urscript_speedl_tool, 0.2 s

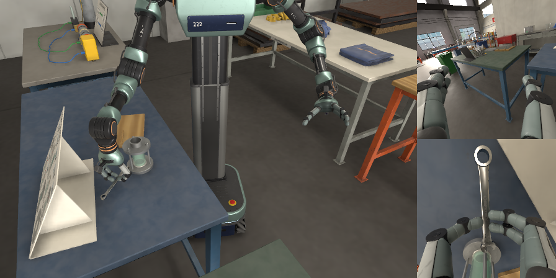R -338 767 770, 0 100 0, -96 0 28, 7, tips 0 -14 129, 12 11 131, -12 11 131. L 444 606 920, -30 7 -95, -91 28 31, 126, tips 0 75 145, 12 -74 147, -12 -74 147. Base. Camera 808, 0 60 80, 100 0 0

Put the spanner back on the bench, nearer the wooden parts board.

speedl(in_tool([0.000, 0.000, 0.000, 0.00, 0.00, 0.00]), a=5) # right
rq_move(255) # right
set_thumb([0.000, 0.010, -0.005]) # right
set_index([0.000, -0.006, -0.008]) # right
set_middle([0.000, -0.008, -0.003]) # right
speedl(in_tool([0.000, 0.000, 0.000, 0.00, 0.00, 0.00]), a=5) # left
rq_move(0) # left
set_thumb([0.000, 0.000, 0.000]) # left
set_index([0.000, 0.000, 0.000]) # left
set_middle([0.000, 0.000, 0.000]) # left
set_base([0.000, 0.000, 0.00])
